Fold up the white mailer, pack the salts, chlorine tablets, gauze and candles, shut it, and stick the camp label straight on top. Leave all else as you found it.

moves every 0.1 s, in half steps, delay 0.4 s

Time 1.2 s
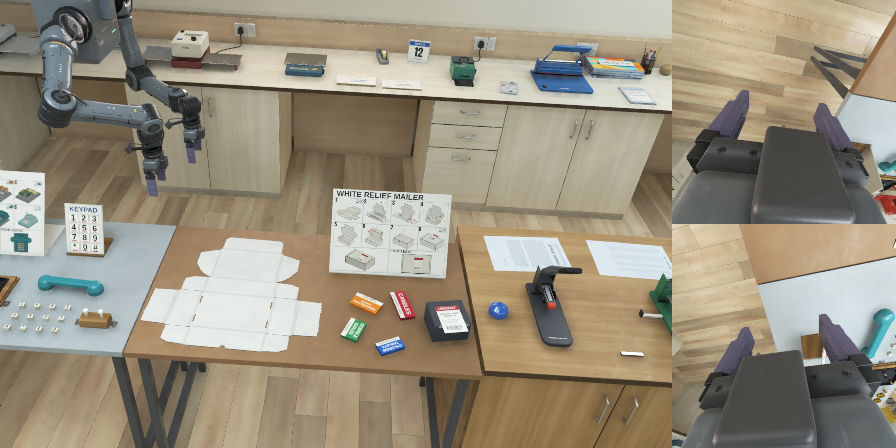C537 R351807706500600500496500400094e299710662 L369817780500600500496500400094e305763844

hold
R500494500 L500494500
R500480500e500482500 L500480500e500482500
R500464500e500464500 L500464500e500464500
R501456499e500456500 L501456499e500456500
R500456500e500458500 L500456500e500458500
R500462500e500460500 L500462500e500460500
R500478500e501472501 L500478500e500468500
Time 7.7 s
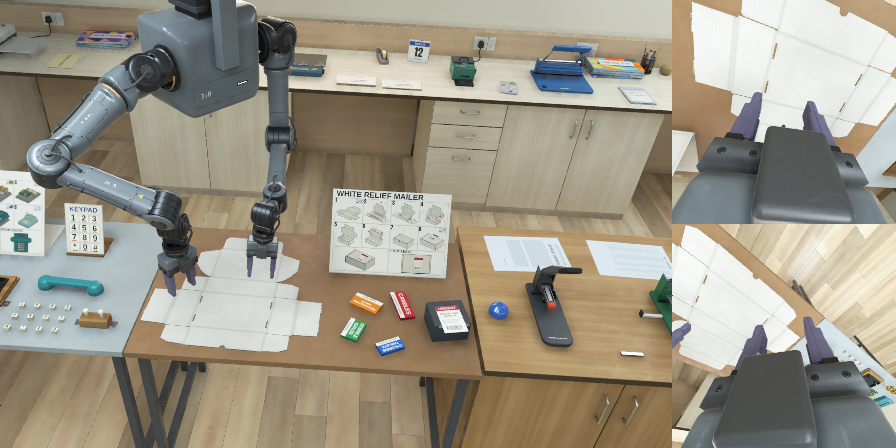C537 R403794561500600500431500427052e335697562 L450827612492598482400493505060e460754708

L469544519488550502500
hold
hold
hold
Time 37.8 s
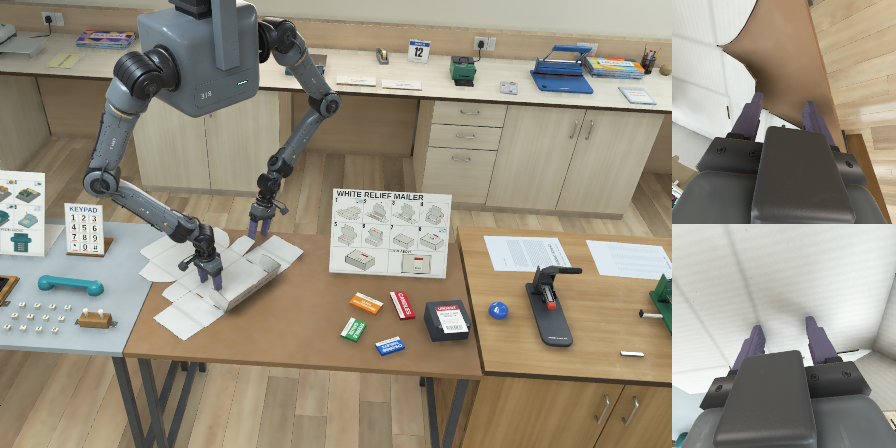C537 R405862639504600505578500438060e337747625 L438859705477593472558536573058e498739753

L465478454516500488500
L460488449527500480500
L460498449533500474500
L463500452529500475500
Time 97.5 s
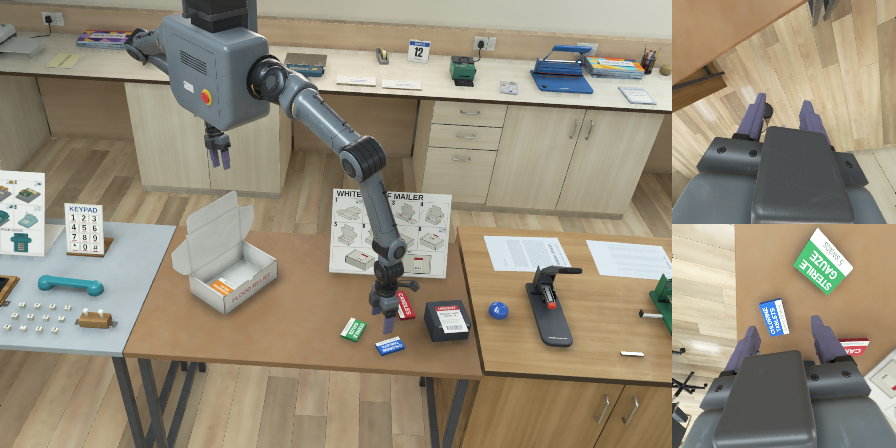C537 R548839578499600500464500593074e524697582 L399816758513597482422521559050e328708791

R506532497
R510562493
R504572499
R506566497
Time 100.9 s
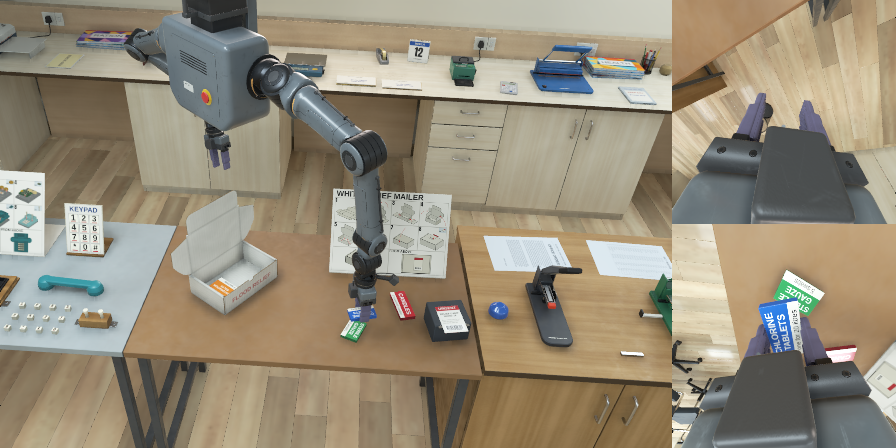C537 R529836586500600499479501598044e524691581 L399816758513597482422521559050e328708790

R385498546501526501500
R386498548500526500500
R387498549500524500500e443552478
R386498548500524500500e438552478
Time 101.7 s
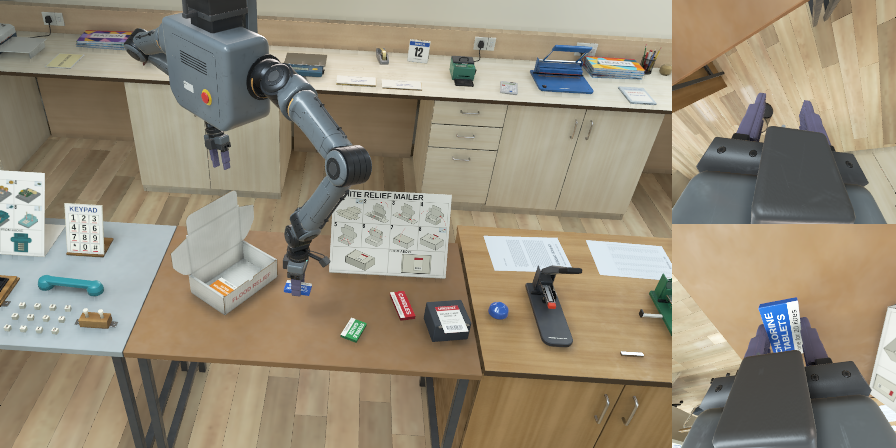C537 R479833607500600500519500598044e513700575 L399816758513597482422521559050e328708790

R386506548500526500500
R387508546500526500500
R386510548500526500500
R392512548500524500500
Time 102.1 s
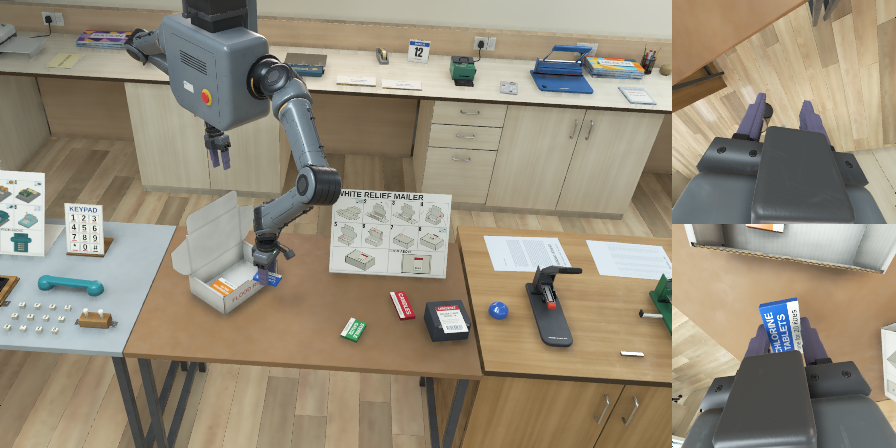C537 R454833618500600500538500593044e493713571 L399816758513597482422521559050e328708790

R428508533501516499500
R475502512
hold
hold
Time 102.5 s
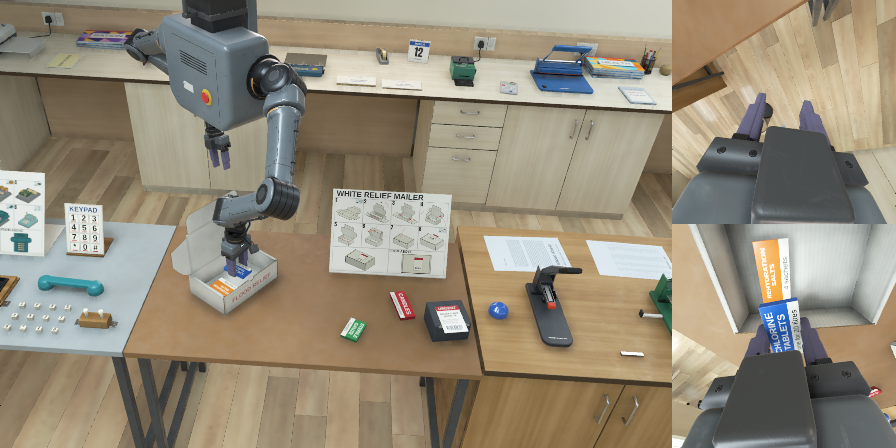C537 R428834628500600500556500583044e466725574 L399816758513597482422521559050e328708790

R500532500499500501500
R500566500
R499586501
R500588500
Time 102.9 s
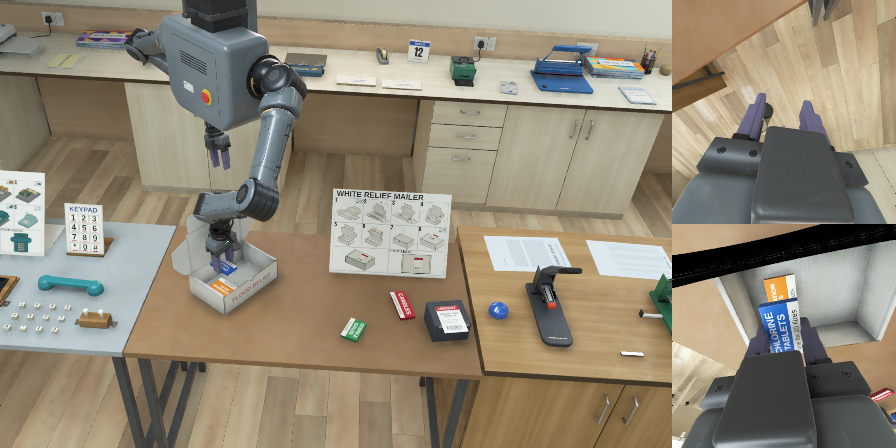C537 R419835632500600500561499579044e456728577 L400816758513597482422521559050e328708790

R500566500
R501540499
R501516499
R500504500
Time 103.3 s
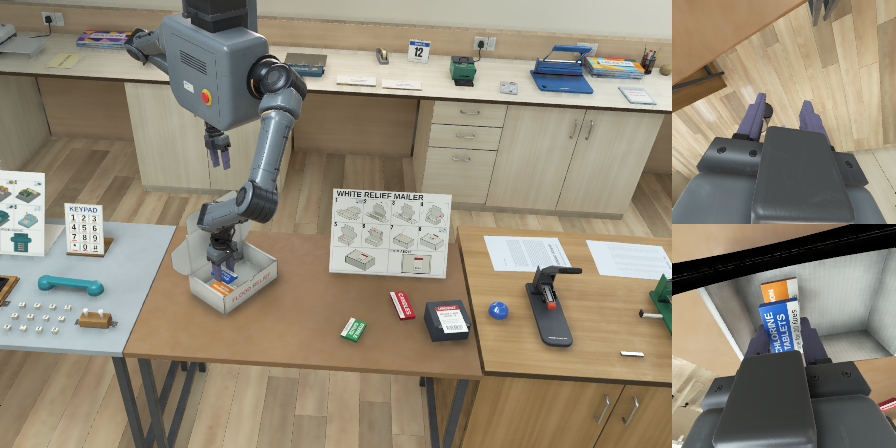C537 R419845633500600500561500579044e455733581 L399816758513597482422521559050e328708790

hold
hold
R500498500500500500539
hold
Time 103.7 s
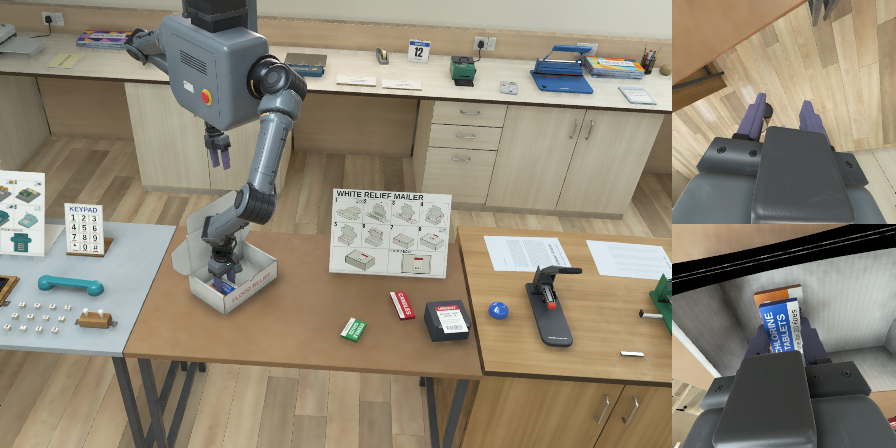C537 R419858633500600500561500579044e453738586 L399816758513597482422521559050e328708790

hold
hold
hold
hold
hold
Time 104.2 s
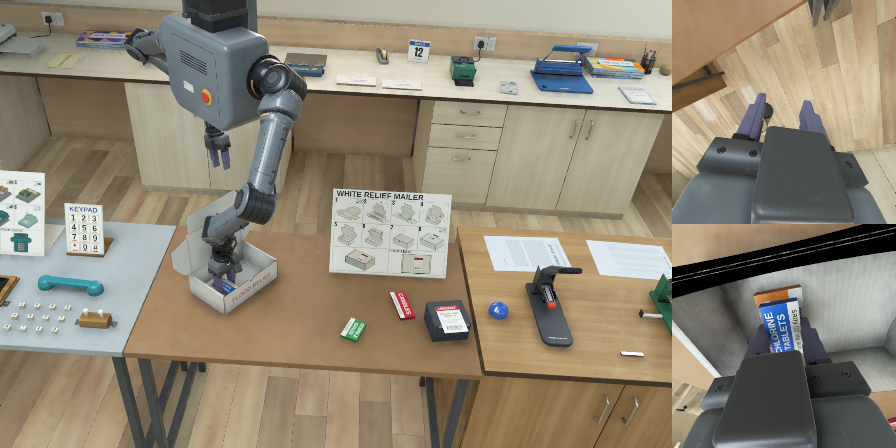C537 R419858633500600500561500579044e453738586 L399816758513597482422521559050e328708790

hold
hold
hold
hold
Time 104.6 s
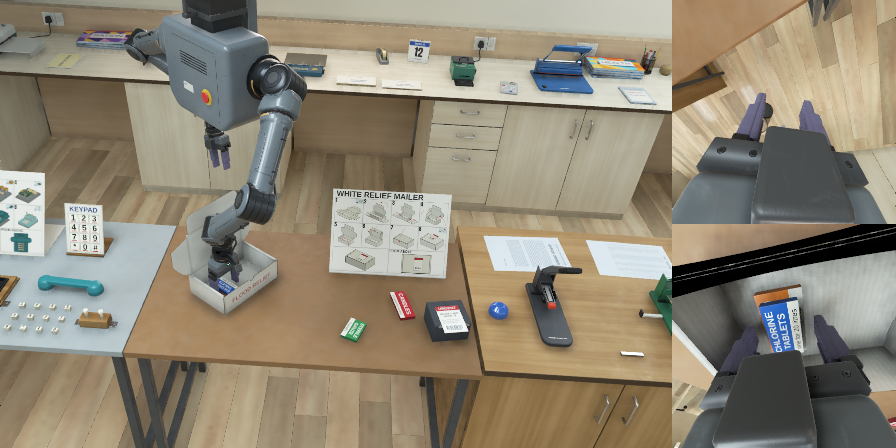C537 R419858633500600500561500579083e453738586 L399816758513597482422521559050e328708790

hold
R500496500
R500466500
R503432497
R514420491500494500500
R532422487501484499500
R559432480501472499500
R580446469500462500500
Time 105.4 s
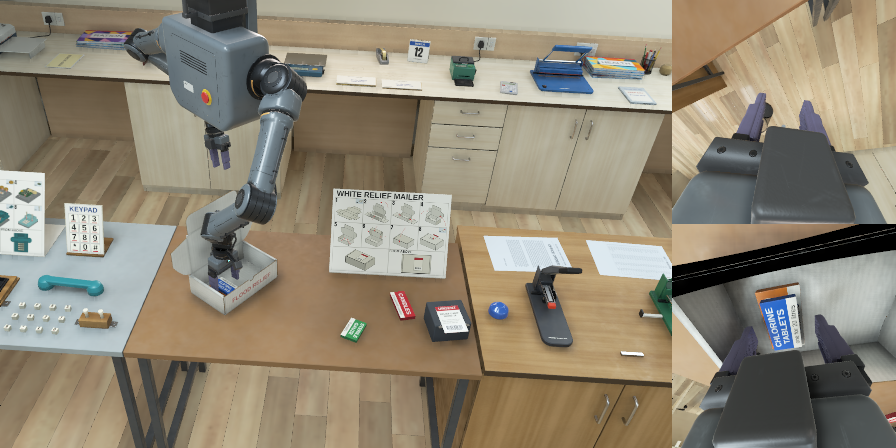C537 R419853633500600500561500579083e454736584 L399816758513597482422521559050e328708790

R600468464500454500500
R608484461500450500500
R613492459500448500500
R613496459500446500500
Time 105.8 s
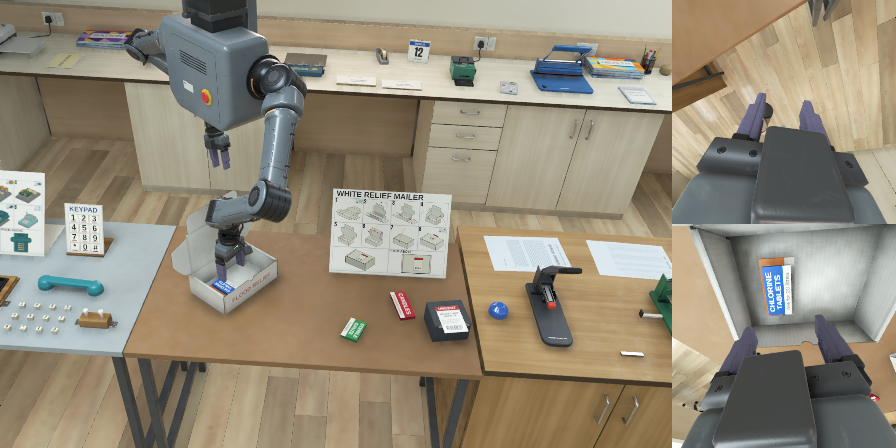C537 R428837629500600500548500588083e464728576 L399816758513597482422521559050e328708790

R611500458500446500500
R611502458500446500500
R611504458500446500500
R611504458500448500500
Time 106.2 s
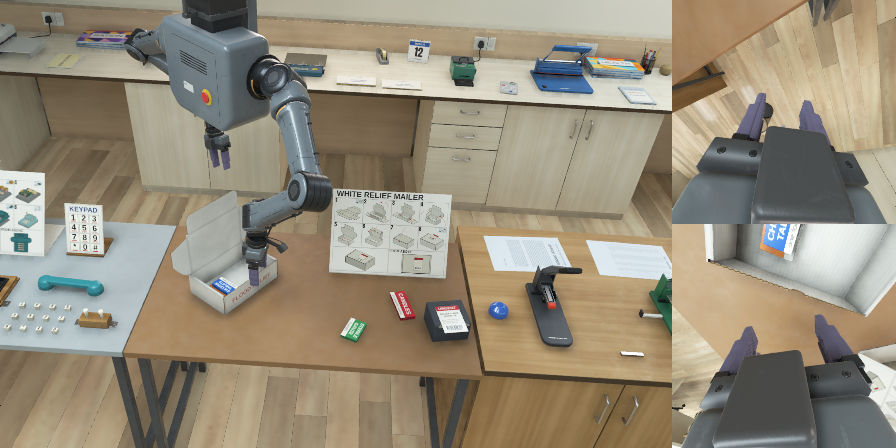C537 R452833620500600500511500599083e490717572 L399816758513597482422521559050e328708790

R611504458500448500500
R610506459500448500500
R607510459500448500500
R604512459500450500500
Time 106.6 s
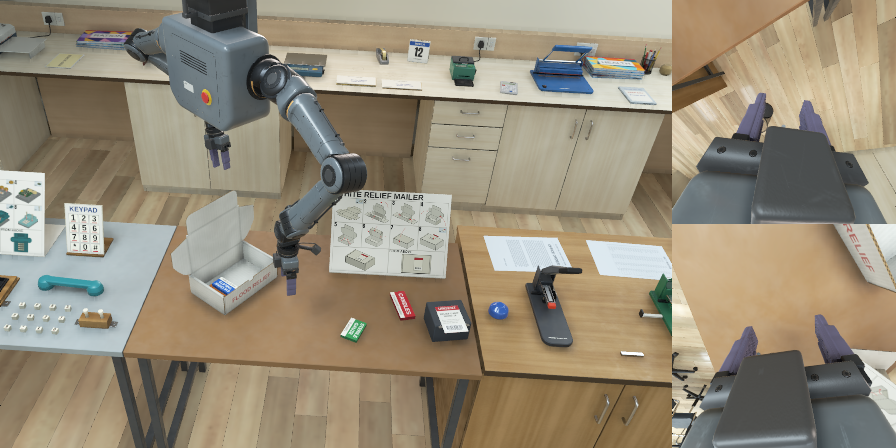C537 R477833610500600500469500595083e512705576 L399816758513597482422521559050e328708790

R603514461500452500500
R600518464500452500500
R596522465500454500500
R585522468500458500500
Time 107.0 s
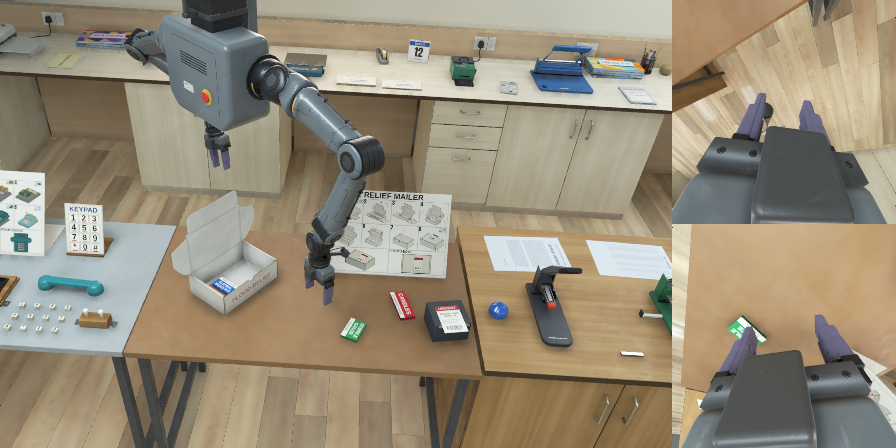C537 R501835601500600500434500575083e522695580 L399816758513597482422521559050e328708790

R551512480500476500500
hold
hold
hold
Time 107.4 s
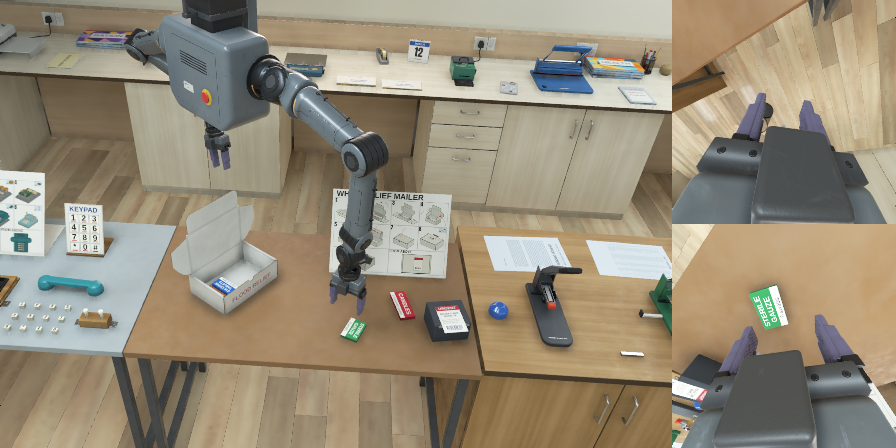C537 R523839593500600500412500547083e525694582 L399816758513597482422521559050e328708790

R500500500
hold
R500518500
R499550499
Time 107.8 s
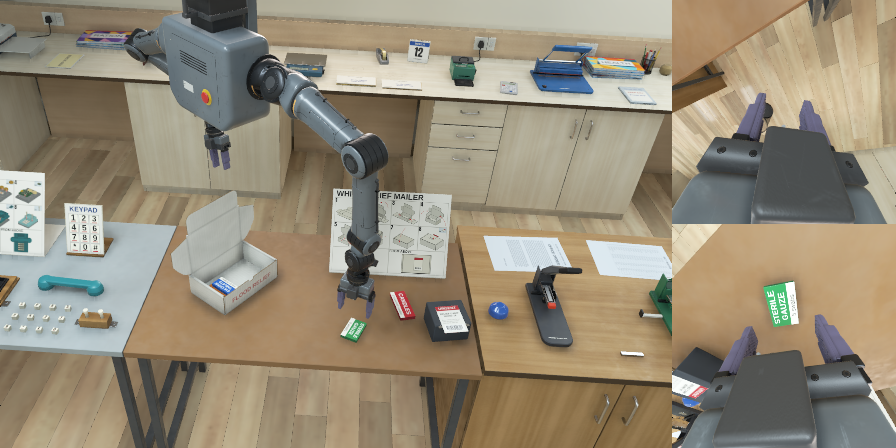C537 R527840591500600500409500541083e525695582 L399816758513597482422521559050e328708790

R497568500500502500500
R497566500
R501558499499502499500
R500548497
R500536500
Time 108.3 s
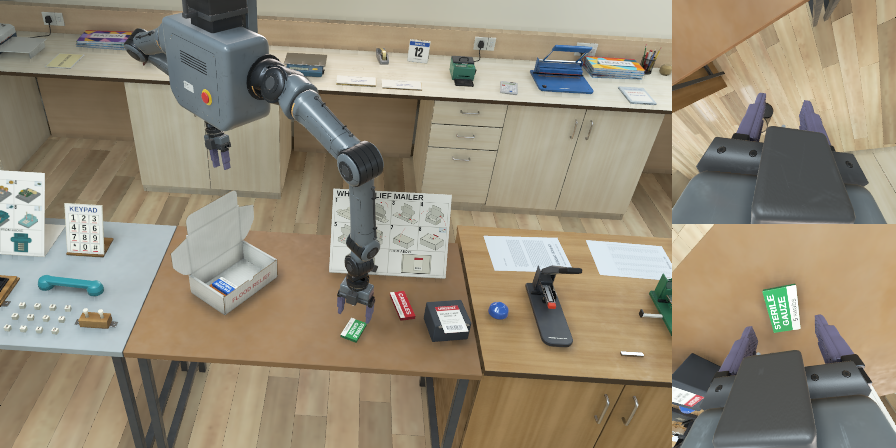C537 R527848591500600500409500541083e522701582 L399816758513597482422521559050e328708790

R501526501500500500500
R500518500
hold
hold
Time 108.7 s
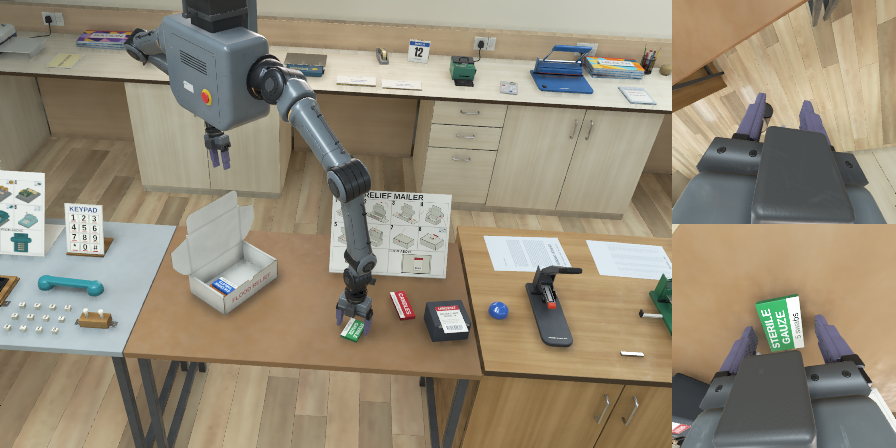C537 R527859591500600500409500542083e516715583 L399816758513597482422521559050e328708790

hold
R500500500500500500465
hold
hold
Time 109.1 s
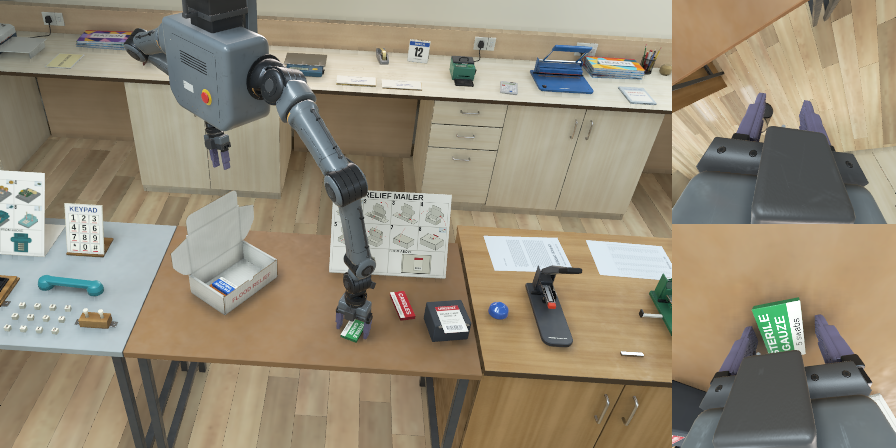C537 R527863591500600500409500542083e514719585 L399816758513597482422521559050e328708790

hold
hold
hold
hold
R500500500500500500493
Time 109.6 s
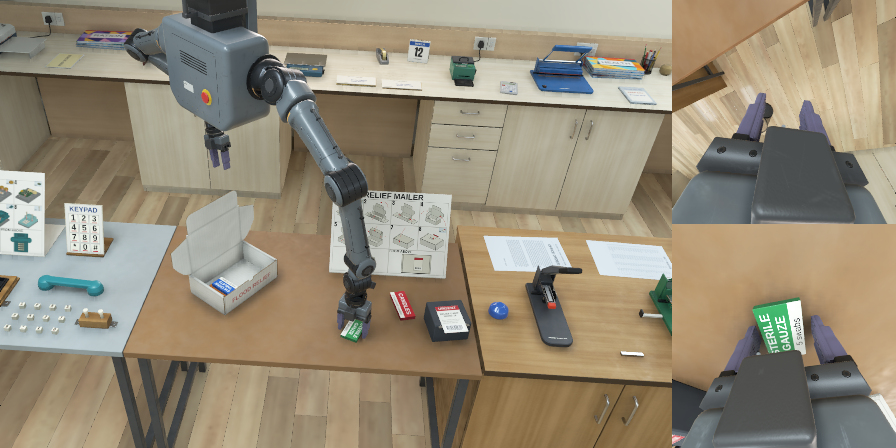C537 R527863591500600500409500542074e514719585 L399816758513597482422521559050e328708790

R500500500500500500504
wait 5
R493446504500504500500
R480396512500512500500
R459392524500524500500
R428412545501538501500
R406438559501550501500
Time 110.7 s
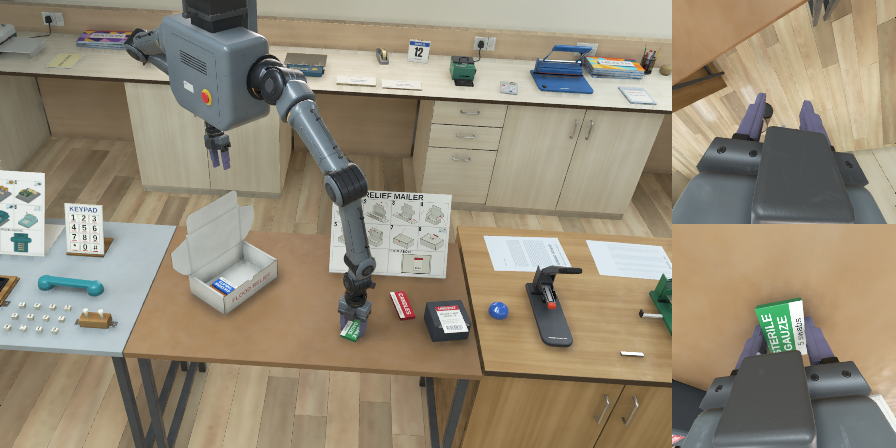C537 R527863591500600500409500542054e514719585 L399816758513597482422521559050e328708790

R399456563500556500500
R393470566500558500500
R393478566500558500500
R392486568500558500500
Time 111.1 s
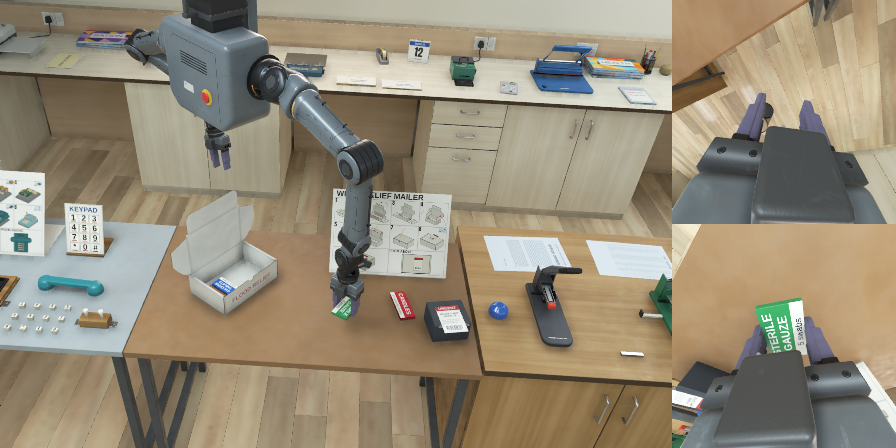C537 R518841597500600500419500558054e523697581 L400816758513597482422521559050e328708790

R392494568500558500500
R392496568500558500500
R393496569500558500500e416568480
R392498568500558500500
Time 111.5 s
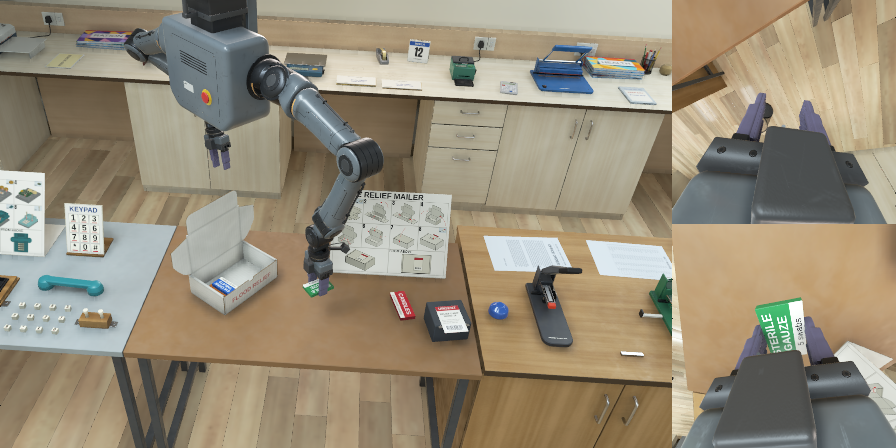C537 R495834611500600500451500587054e521698580 L399816758513597482422521559050e328708790

R392502568501558499500
R393504569501558499500
R393508566500558500500
R393512566500558500500
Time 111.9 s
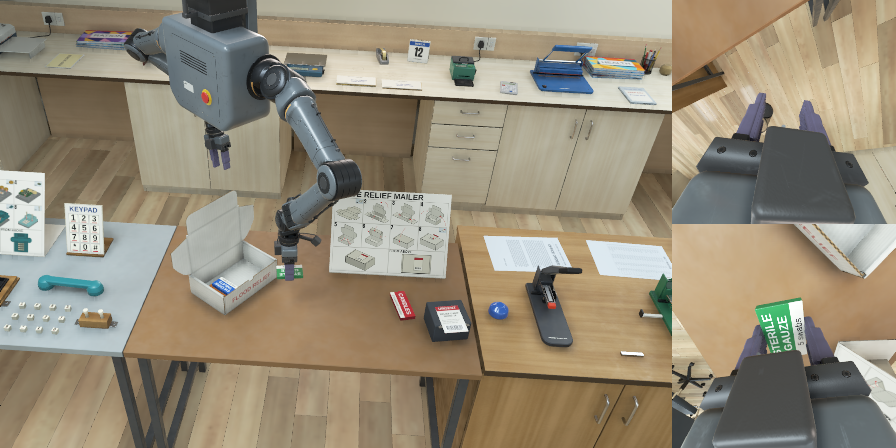C537 R470832627500600500494500600054e506712576 L400816758513597482422521559050e328708790

R402514563500554500500
R440508539499532499500
R483502511499510499500
hold
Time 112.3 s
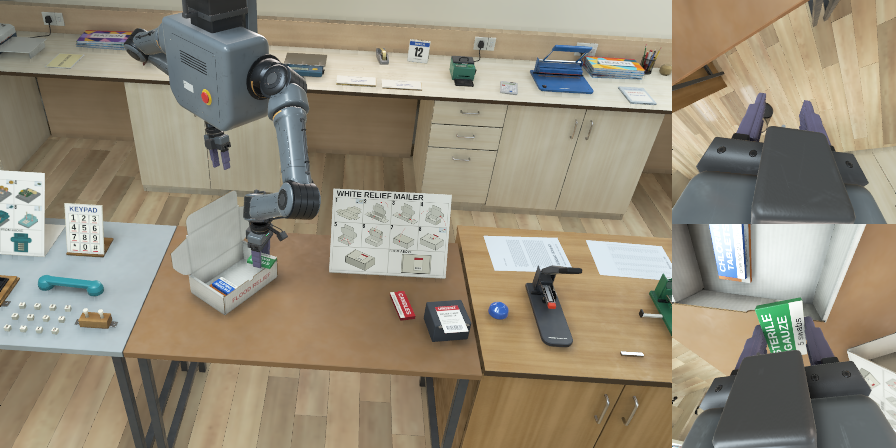C537 R446833641500600500539500592054e480729577 L399816758513597482422521559050e328708790

hold
R500526500
R501552501
R501568501
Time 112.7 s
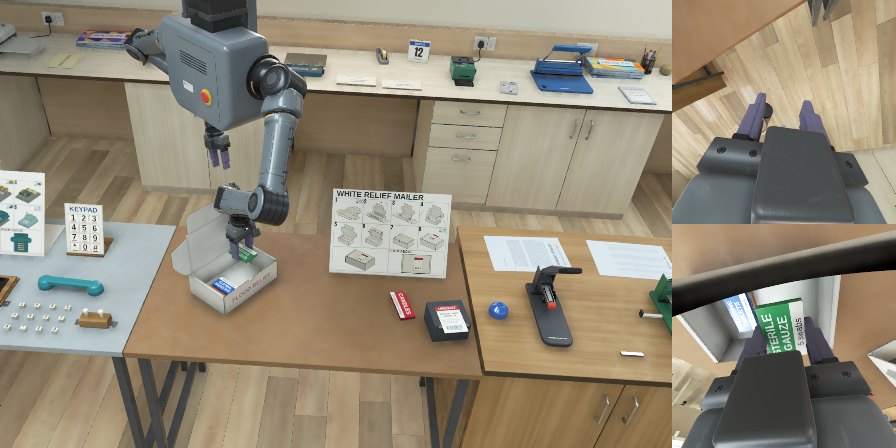C537 R432835650500600500562500579054e463738584 L399816758513597482422521559050e328708790

R500576500
R500576500501500501500
R500568500
R500550500
